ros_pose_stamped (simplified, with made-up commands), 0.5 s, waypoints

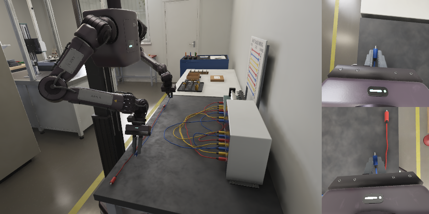R 245 -327 40, 4 -50 -87, -100 -8 0, 12. L 223 428 41, 1 50 -87, 100 -1 1, 13. Base. Camera 574 -964 551, -28 88 -39, 96 28 -5
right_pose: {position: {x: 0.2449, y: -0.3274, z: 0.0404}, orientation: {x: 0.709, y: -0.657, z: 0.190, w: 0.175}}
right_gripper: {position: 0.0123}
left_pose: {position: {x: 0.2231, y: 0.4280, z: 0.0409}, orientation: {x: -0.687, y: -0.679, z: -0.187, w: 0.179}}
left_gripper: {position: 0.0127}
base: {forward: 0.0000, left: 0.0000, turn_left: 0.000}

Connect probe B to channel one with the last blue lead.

right_pose: {position: {x: 0.3045, y: -0.2742, z: 0.0769}, orientation: {x: 0.798, y: -0.543, z: 0.217, w: 0.146}}
right_gripper: {position: 0.0000}
left_pose: {position: {x: 0.2876, y: 0.4038, z: 0.0778}, orientation: {x: -0.786, y: -0.561, z: -0.213, w: 0.150}}
left_gripper: {position: 0.0000}
base: {forward: 0.0007, left: 0.0000, turn_left: 0.000}
